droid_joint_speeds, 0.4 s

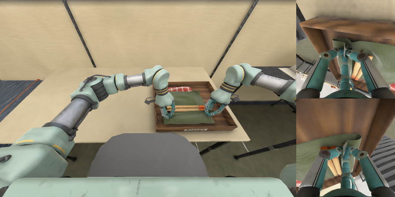R joints 88 64 -99 96 -103 105 29, 405 -351 42, -31 26 -92, -78 48 40, 0, tips 0 -11 148, 6 3 149, -5 4 148. L joints 75 6 -82 90 -116 99 85, 392 -113 39, -30 -27 -92, 78 48 -39, 3, tips 0 5 148, 8 -8 148, -9 -8 149. Torso joints 281. Base. Head 0 50. Camera 103 -2 532, 64 0 -77, 0 -100 0

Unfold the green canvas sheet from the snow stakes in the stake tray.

[0.00, 0.00, 0.00, -0.02, 0.00, 0.00, -0.02, 1.00, 0.000, -0.002, 0.002, 0.004, 0.003, 0.002, -0.004, 0.000, 0.001, 0.00, 0.01, 0.00, 0.00, 0.00, 0.00, -0.01, 0.97, 0.000, 0.000, 0.000, 0.000, 0.000, 0.000, 0.000, 0.000, 0.000, 0.000, 0.000, 0.000, 0.000, 0.00, 0.00]
